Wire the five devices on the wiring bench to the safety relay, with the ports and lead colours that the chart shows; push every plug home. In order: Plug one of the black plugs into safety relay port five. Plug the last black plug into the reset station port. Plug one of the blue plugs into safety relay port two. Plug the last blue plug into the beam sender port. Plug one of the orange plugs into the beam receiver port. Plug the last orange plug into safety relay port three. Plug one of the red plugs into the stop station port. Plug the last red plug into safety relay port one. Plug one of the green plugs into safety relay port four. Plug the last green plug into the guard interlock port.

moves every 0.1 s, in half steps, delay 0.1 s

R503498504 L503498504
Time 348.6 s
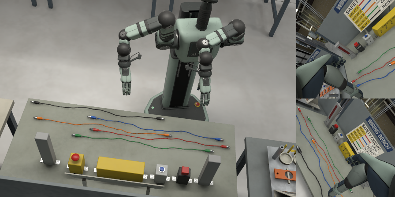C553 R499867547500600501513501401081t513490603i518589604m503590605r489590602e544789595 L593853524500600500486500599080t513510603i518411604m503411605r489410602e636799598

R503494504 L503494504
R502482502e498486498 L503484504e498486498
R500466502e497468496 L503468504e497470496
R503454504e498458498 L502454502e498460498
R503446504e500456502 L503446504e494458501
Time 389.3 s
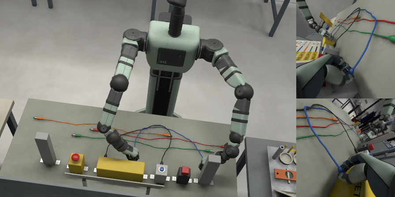C553 R508921468499598482600500495010t513529604i520552605m506550605r491536547e489830522 L606922457499598481600500494010t514472604i521450606m505449605r492464547e641830517

R495496489494500501500 L501496487491500499500
R494496485 L499496483t503469484m499513493
R492496482 L500496480
R492496477 L501494476
R492498475 L500496474
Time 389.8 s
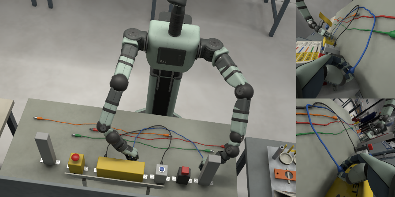C553 R508921467499598479600500496009t515529604i522551605m509551606r491536547e489830522 L607922456499597477600500494009t516471604i524450606m508449605r492464547e641830517

R491498473 L499496472
L500498478t501470485i493519491m496515493
R492496482496502502500t501530485i495485494m495483492 Li493517493
hold
hold
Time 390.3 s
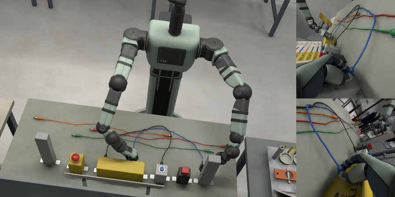C553 R507920465499598479600500496009t516530604i521552606m510552606r491536547e487834523 L606922455498597477600500493009t516470604i518449606m503448605r492464547e640832517

hold
R498498494t499526487i498485494m495483491 L501498493t500472486m502514493r500499500
R502498504t498523489i498487495m495484492 L499498503t499476489i497516494m502512495
R502498510t498521491i499488496m495486493 L498498510t499478491i497514495m502511496
R503496512t498520492i499490496m496487494 L498498516t498480492i497513495m500510496
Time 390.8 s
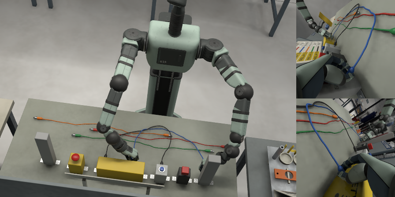C553 R508921466499598479600500495009t516530604i520552605m508552606r491536547e489831522 L606921454499597475600500494009t517471604i521449606m504449605r491464546e641831517

R502496510t499518493i499491497m497488495 Lt499481492i497512496m500509496
Ri499492497m498489495 L499498513t499481493i498511496m500508496
R499496509t500518493i499493498m499490496 Lt500482493i498510496
Lm500507497
Rt501517494 Lt501482493i499509497
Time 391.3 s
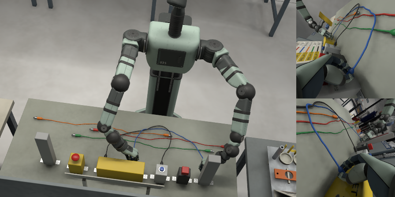C553 R508921466498598478600500495010t513529604i520552605m506551606r491536547e490827522 L606921455499597475600500494010t515472605i519450606m505449605r491464547e643828518

Rt500513496i499494499m499492497 Lt501487496i499507498m499505498
R501498506t500504499i500498500m499497499 L499498509t500495499i500502499m500502499
R500498504t500500499i500501500m500501500 L499498507t500501500i499500500m501500500
R499498503t500500499 L500498504i500499500m501500500
Ri500501500m500501500 Lt501500500m500499500
Rt501500500i500501500m500501500 Lt501500500i500499500
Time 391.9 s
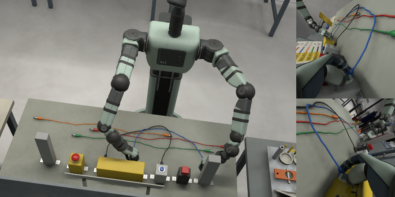C553 R508921466499598478600500495014t513527604i520554606m506553607r491536547e490828522 L606921456499597476600500494014t514474605i520448606m506448605r491464547e643829518

R500496504t500498500i500503499m500503499 L500496504t501503500i500497500m500497500
R503486518t500493500i500506499m500507499r500499502 L502486519t500507499i500493499m500493499r500501502
R502472536500502500500t500491500i500508500m499507499r500499504 L502470534500498500500t499508499i500492499m500491500r500502505e529472516
R489456555500508500500t500494500i500505500r500499504 L501452554501492502500t498505500m500495501r500502506
R473448568500516500500i500501500r500499505 L500442565501486502500i500498500m500498501r500502505
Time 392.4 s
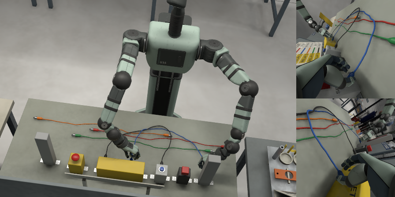C553 R508917471498598478600500494028t513520604i520560605m506560605r491535550e492822522 L606917460499597476600500495028t514481604i520441605m506440605r492465550e646825520

R452454566501524497500r500499504 L496450562503476501500r500501504
R430468556503532497500r500499504 L491466550503468501500
R420486547503536497500m500499500r500500502 L486482539503466503500
R420496541501538497500 L484492535503466503500
R421500540502538499500 L489498535503466503500r500500501
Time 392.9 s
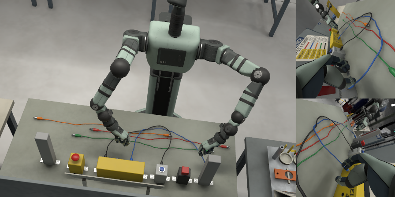C553 R490908487494598480593499464029t513518604i520560605m505560605r491534555e487805526 L605908475504598478597501524030t513482605i520440605m506439606r492467555e660814532

R422498542502536499500 L490498537503464503500
R423498544501536497500e458498514 L490498537503464503500
R423498544501538497500 L490498537503466501500e514508513
R422500542503538497500 L489500535503466501500
R422500542503536497500 L489500535503464503500
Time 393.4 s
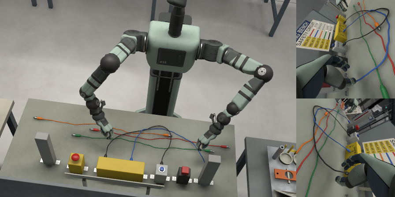C553 R469908498490598485575498434029t513518604i520560605m505560605r491534555e475803531 L602908484509598483584502555030t513482605i520440605m506439606r492467556e665816537

R422500542502536499500 L489498535503464503500
R422500542502538499500 L489498535503466501500
R422498542501538497500 L489498535503466501500
R424500541501536497500 L492500536503466503500
R424500541502536499500 L492500536503464503500
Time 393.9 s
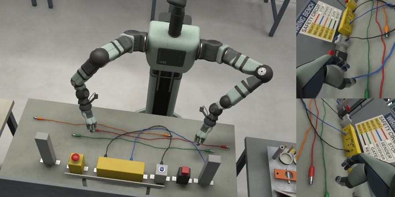C553 R450908508488599490551498414029t513518604i520560605m505560605r491534555e465802537 L600908492511599488564502577030t513482605i520440605m506439606r492467556e664815536

R424498541502538499500 L492502536503464501500
R422498542502538499500 L490502537504464500500
R422500542501538497500 L490502537505464502500
R422502542501536497500 L492502536503464503500e420484445
R424506541502536499500 L493506535503464501500
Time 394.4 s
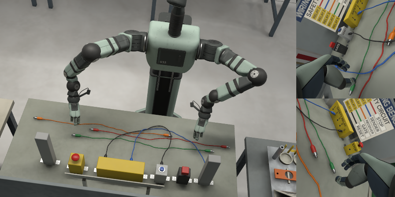C553 R427909520487599497515499401029t513518604i520560605m505560605r491534555e453803546 L597908503512599495532500595030t513482605i520440605m506439606r492467556e649811524

R426516540502536499500 L494520533503466501500
R432528535501534497500 L494532531503468501500
R455534526500522500500 L496540521503476501500
R480534513501510502500 L498538512500486500500
R498518505501504502500 L504524505
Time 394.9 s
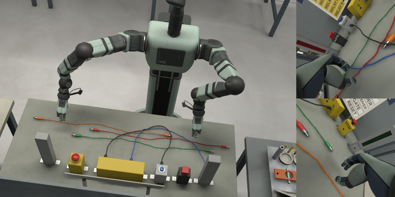C553 R412915527488599501491500400029t513518604i520560605m505560605r491534555e447808551 L595915509512599500511499599030t513482605i520440605m506439606r492467556e625813513

hold
R503496503500500500500
R502498504
B500499500
B500493500
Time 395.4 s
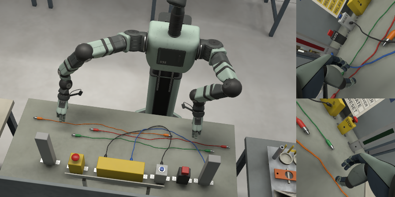C553 R412917528488599502490500401029t513518604i520560605m505560605r491534555e446810552 L595917509512599500510499600030t513482605i520440605m506439606r492467556e622816512

B499480499
B499467499
B499457499
B499451498
B498449498
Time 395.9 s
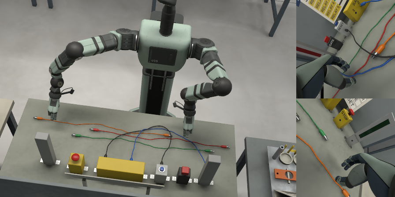C553 R393917531488599502490500401029t513518604i520560605m505560605r491534555e428810554 L577917511512599499510499599030t513482605i520440605m506439606r492467556e603816514

B499453498
B499462498
B499474499
B499488500
hold
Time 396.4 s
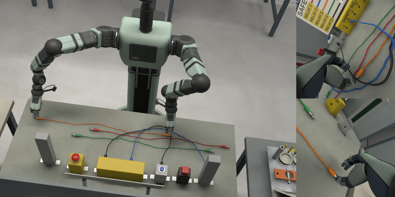C553 R375917534488599502489500401029t513518604i520560605m505560605r491534555e410809557 L558917514513599499510499599030t513482605i520440605m506439606r492467556e587816517

hold
hold
hold
hold
hold
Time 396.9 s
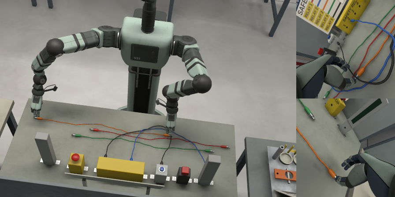C553 R376917534488599502489500401029t513518604i520560605m505560605r491534555e410810557 L559917514512599499510499599030t513482605i520440605m506439606r492467556e586816516

hold
hold
hold
R504510498m500499500 L487512506t500498500i500501500m500502500
R503524497t500503500i500497500m500497500 L471524508m500501500
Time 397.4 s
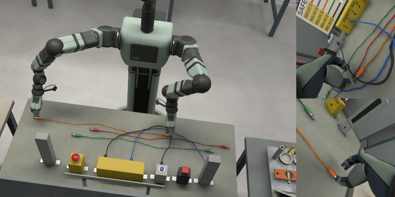C553 R376918533488599502489500401029t513518604i520560605m505560605r491534555e410811557 L558918514512599499510499599029t513482605i520440605m506440606r492467556e584817516

R503532497t500504499i500499500m500498499 L458528508t500493499i500503500m500503499r500500499
R505532496t500501500m500499500 L456528508498502501500t500498500i500501500m500502500r500499500
R504532498 L471532508t500497500i500501500m500502500
R504532500t500505499i499497499m500497499r500500499 L489536505t500501500i500501500
R504528500t499500500i500499500m500499500r501500500 L499530503
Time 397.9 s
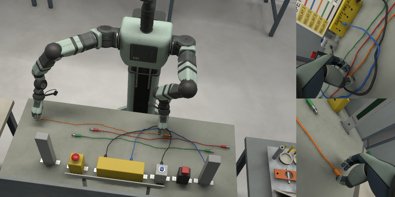C553 R376926533488599502489501401025t513521604i520559605m505558605r491534555e409817557 L549926515512599499511500599022t513477605i520442605m506443605r492466556e572824514

R504520500t500501500m500499500 L503522501r500501500
R501510502t500506499i500498500m500497499r500500499 L505510498
Rt500498500i500501500m500501500r500500501 L508502494
Rt500498501i500500501 L515498494
Rr500500501 L519498494
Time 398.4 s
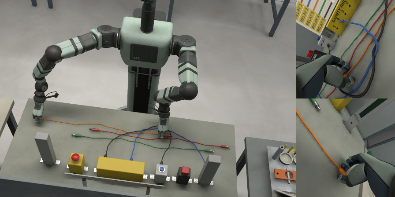C553 R377930532488599501489500401021t513523604i520557605m505556605r492534556e408821557 L551930514512599499511500599023t513478604i520443605m506443605r492467556e574827514

L524498496
L525500498e536492502
L522500499e531494502
L515502500
hold
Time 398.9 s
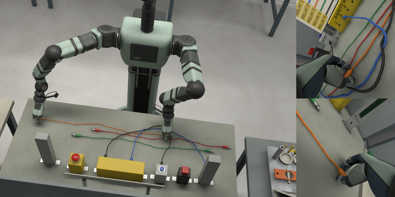C553 R377930532488599501489500401023t513521605i520557605m505557605r492534556e408821557 L556930513512599499511500599023t513478604i520443605m506443605r492467556e580826515

Ri500501500 L503500501m499500500
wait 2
Li501499500m500499500
hold
Rt500504500i500498500m500498500 Lt500498500i500502500m500502500
R502500504t500506500i500495500m500496500 L501502502t500495500i500504500m500504500
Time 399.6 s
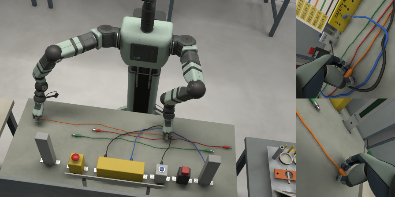C553 R377930532488599501489500401023t513522605i520557605m505557605r492534556e408821557 L557930513512599499511500599022t513478604i520443605m505443605r492467556e582825515

Lm500504500
Rt500506500i500494500m500496501 Lt500496500i500504500m500504500
Rt500505500i500494500m500496501 Lt500496500i500504500m500504500
Rt500501500i500494500m500495500 Lt500496500i500505500m500505500
Rt500505498i499497499m500498498 Lt500501500i499500500m500503500
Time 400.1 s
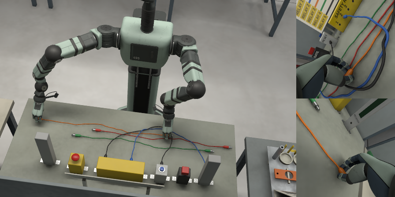C553 R377930532488599501489500401013t513527605i520552606m505553606r492534556e408821557 L556930512512599498511500599013t513474605i520447605m505447605r492467556e582825515

Rt501511496i499496498m500496497r500500498 Lt500494498i499503499m500503499
Rt502517494i499494497m500495497 Lt501487496i499506498m500506497r500500498
Rr500500497 Lt501483495i499508498m500507497
Ri499492497m500494497 Lr500500497
Rt501514495r500500498
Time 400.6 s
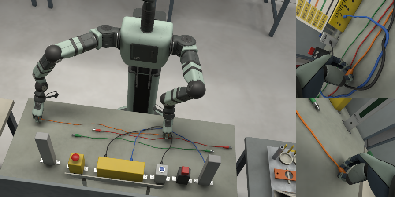C553 R377930532488599501489500401010t513529604i520552605m505552605r492534553e408821557 L557930512512599498511500599010t513472604i520449605m505449605r492467554e582825515

Rr500500498 Lr500500498
R502498504 L502502504i499508497r500500498
Ri498493498r500500498 L498500505
R502496504 L487500506r500500498
R502494504r500500498 L472496506
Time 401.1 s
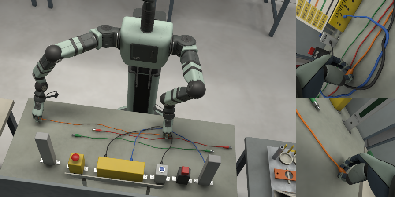C553 R377930532488599502489500401010t513529604i520552605m506552605r492534550e408821557 L556930513512599499511500599010t513472605i520449605m506449605r492467551e580826515

R503492501 L458494508r500499498
R503486501t501510497i499494498m499495499r500501498 L458486508
R503472501 L476472506
R504450500498498501500 L493452503r500499498e496468502
R510424498501492502500r500501499 L496428500500506500500
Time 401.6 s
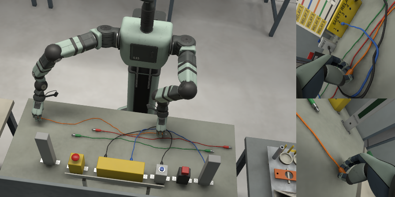C553 R376926532488599502489500401011t513529604i520552605m505552605r492535548e409815557 L547925514512599499511500599010t513472605i520449605m506449605r492466549e572824514

R516414491503486503500 L489414494500516500500
R521424482504476505500 L477422488499526498500
R525446476507468506500 L468446486500534500500
R526472474508464508500 L462472484500536500500
R527490473508464508500 L463490481500536500500
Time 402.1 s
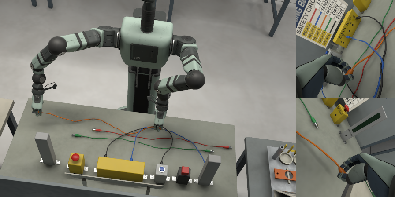C553 R381908528484599503510504401011t513529604i520552605m505552605r492536547e417803552 L541908510512599496532500595010t513472605i520449605m506449605r492465547e583809517

R528498475507464506500 L463496481498538501500
R528500475507464506500 L463498481498538501500e555520506
R527500477507464506500 L464498483498538501500
R526498475508464508500 L466498482500536500500
R528498475508464508500 L466498482500536500500
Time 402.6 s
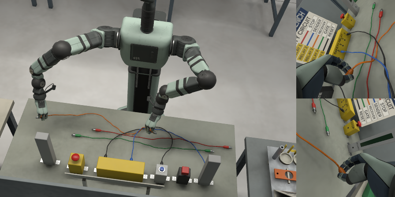C553 R387908521477597503542512410011t513529604i520552605m505552605r492536547e422805547 L531907504510599492561500579010t513472605i520449605m506449605r492465547e594812519

R527498473507464506500 L463498481498538501500
R526498475507464506500 L465498480498538501500
R527498477508464508500 L466498482498538501500
R529498476508464508500 L466498482498536501500
R529498476507466506500 L466498482498536501500
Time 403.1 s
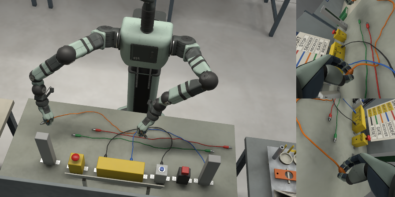C553 R394908513470595500568521430011t513529604i520552605m505552605r492536547e429807541 L521907499507599488584500554010t512472605i520449605m506449605r492465547e594813519

R526498475507466506500 L466498482500536500500
R526498475508464508500 L464498483500536500500
R526498475508464508500 L464498483500536500500
R526498475507464506500 L466498482498536501500
R527500477507464506500 L468500481498536501500e470516491
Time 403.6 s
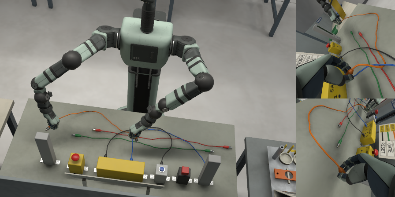C553 R400908506465594496586530458011t513529604i520552605m505552605r492536547e435810537 L511907493503599487597500522010t512472605i520449605m506449605r492465547e587814517

R527506477507466506500 L466504482500536500500e466520491
R527514477507466506500 L466514482500534500500
R522524481505470507500 L471524484498528501500
R515530489504480505500 L483532490498520501500
R509528496501490502500 L492528497500510500500
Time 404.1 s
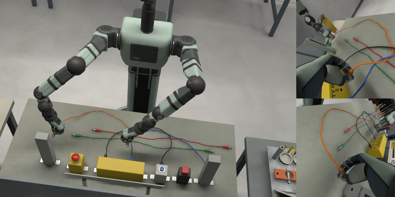C553 R406912499462592491592536487011t513529604i520552605m505552605r492536547e439816533 L502912488499599486600500492010t512472605i520449605m506449605r492465547e577820515

R506514499 L498514501500504500500
R503502503
L503498503
R502498504501500502500
hold
